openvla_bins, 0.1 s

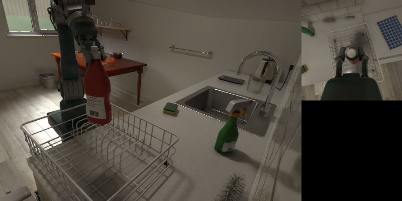R -147 -116 456, 42 88 -21, -76 22 -62, 29. Camera 1361, 8 -91 -41

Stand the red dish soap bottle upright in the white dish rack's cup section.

117 133 117 128 135 131 72
